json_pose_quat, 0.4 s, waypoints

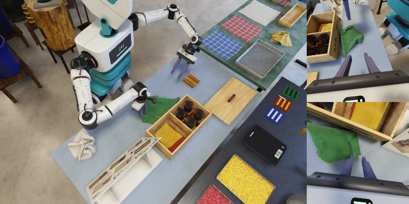R 402 -162 87, 5 1 -100, -1 -100 -1, 33. L 439 197 145, -14 -62 -77, -98 21 0, 50. Base. Camera 757 -686 1211, -26 48 -84, 85 53 4
{"right": {"position": [0.402, -0.162, 0.087], "rotation": [0.004, -1.000, 0.005, -0.027], "gripper": 0.033}, "left": {"position": [0.439, 0.197, 0.145], "rotation": [0.265, 0.592, -0.731, 0.213], "gripper": 0.050}, "base": [0.000, 0.000, 0.000]}

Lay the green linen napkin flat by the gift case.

{"right": {"position": [0.402, -0.172, 0.046], "rotation": [-0.002, -0.979, 0.203, -0.002]}, "left": {"position": [0.431, 0.219, 0.147], "rotation": [0.343, 0.566, -0.697, 0.275]}}
